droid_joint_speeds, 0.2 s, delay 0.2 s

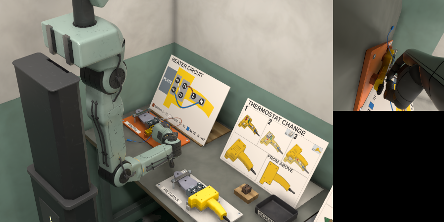R joints -8 -3 84 78 -49 -164, 576 236 56, 88 31 -36, -32 95 3, 0, tips 19 45 128, 25 67 131, 9 54 76, -14 52 67. Torso joints 738. Camera -674 -1139 1396, 56 62 -55, 74 -67 -1

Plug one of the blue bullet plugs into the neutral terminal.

[0.01, 0.07, 0.23, -0.61, -0.28, 0.88, 0.91, 0.009, -0.030, 0.005, -0.003, 0.022, 0.000, 0.000, -0.005, 0.030, 0.000, -0.006, 0.028, 0.000]
